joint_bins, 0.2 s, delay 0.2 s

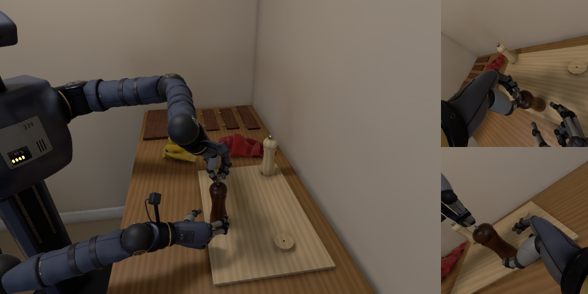R joints 45 3 -50 71 -123 29 -127, 618 186 956, -10 92 -37, 99 11 0, 70, tips 15 4 125, 24 89 125, 6 89 125, -10 40 66, -21 39 60. L joints 98 29 -94 79 68 -115 125, 609 243 1060, 0 0 -100, -14 -99 0, 12, tips 16 -35 122, 23 -63 125, 6 -62 124, -10 -43 56, -22 -42 51. Torso joints 704. Base. Camera 929 -285 1537, -43 74 -52, 86 50 -1

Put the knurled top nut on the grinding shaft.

128 118 125 117 123 122 128 186 128 128 128 128 128 128 128 128 128 128 128 128 128 128 128 128 128 128 129 128 128 128 0 128 128 128 128 128 128 128 128 128 128 128 128 128 128 128 128 128 128 128
